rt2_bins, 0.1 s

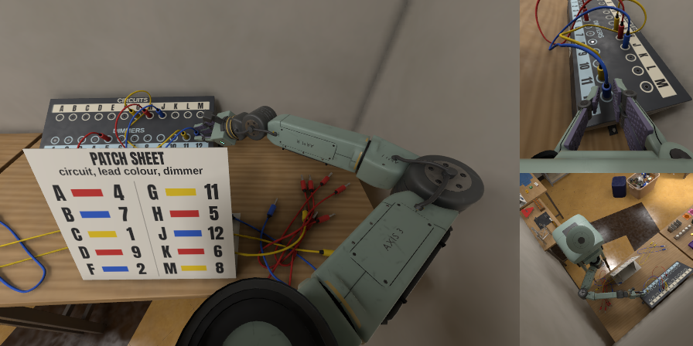R 777 169 926, 46 76 -45, 85 -23 48, 22. Base. Head -2 47. Camera 236 -3 1312, 68 -2 -73, -3 -100 0

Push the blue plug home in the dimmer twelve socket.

0 127 129 130 128 128 128 192 128 128 128 128 128
